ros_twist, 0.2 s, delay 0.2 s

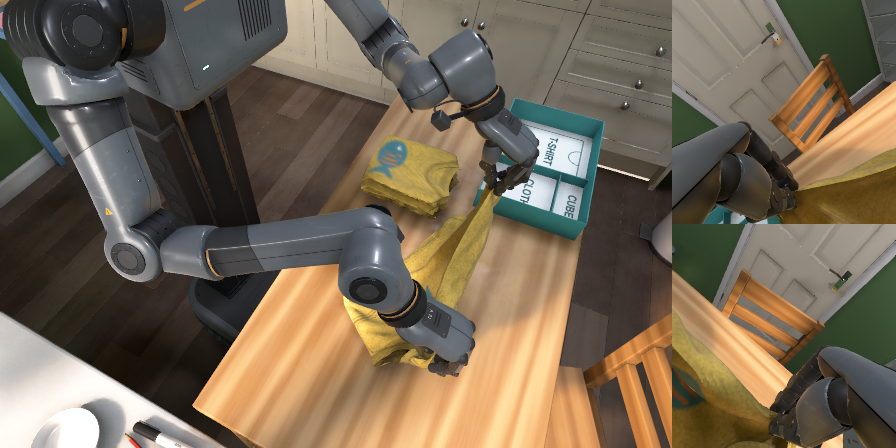R 618 -172 924, 4 0 -100, 98 21 4, 0, tips 17 36 124, 24 52 125, 6 53 125, -13 48 121. L 578 109 1006, 4 0 -100, -99 -11 -4, 0, tips 15 -40 124, 24 -51 125, 6 -52 125, -13 -47 120. Base. Camera 626 -442 1541, -34 49 -80, 83 56 -1

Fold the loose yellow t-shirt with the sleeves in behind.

right_twist: {linear: {x: 0.053, y: -0.031, z: 0.138}, angular: {x: 0.01, y: -0.08, z: 0.04}}
right_gripper: {position: 0.000}
right_thumb: {thumb_x: 0.000, thumb_y: 0.000, thumb_z: 0.000}
right_index: {index_x: 0.000, index_y: 0.000, index_z: 0.000}
right_middle: {middle_x: 0.000, middle_y: 0.000, middle_z: 0.000}
right_ring: {ring_x: 0.000, ring_y: 0.000, ring_z: 0.000}
left_twist: {linear: {x: 0.034, y: -0.016, z: 0.079}, angular: {x: 0.02, y: -0.08, z: 0.10}}
left_gripper: {position: 0.000}
left_thumb: {thumb_x: 0.000, thumb_y: 0.000, thumb_z: 0.000}
left_index: {index_x: 0.000, index_y: 0.000, index_z: 0.000}
left_middle: {middle_x: 0.000, middle_y: 0.000, middle_z: 0.000}
left_ring: {ring_x: 0.000, ring_y: 0.000, ring_z: 0.000}
cmd_vel: {linear: {x: 0.000, y: 0.000}, angular: {z: 0.00}}
